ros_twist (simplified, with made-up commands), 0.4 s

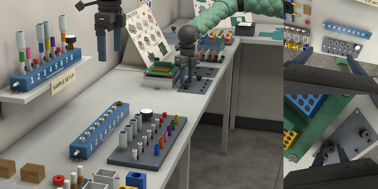R 618 -163 25, 0 0 -100, -56 -83 0, 38. L 693 556 329, 0 0 -100, 0 -100 0, 110. Base. Camera 195 1803 678, 29 -90 -34, -95 -31 0

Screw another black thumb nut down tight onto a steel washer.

right_twist: {linear: {x: -0.001, y: 0.000, z: -0.001}, angular: {x: 0.00, y: 0.00, z: 0.00}}
right_gripper: {position: 0.015}
left_twist: {linear: {x: 0.000, y: 0.000, z: 0.000}, angular: {x: 0.00, y: 0.00, z: 0.00}}
left_gripper: {position: 0.110}
cmd_vel: {linear: {x: 0.000, y: 0.000}, angular: {z: 0.000}}
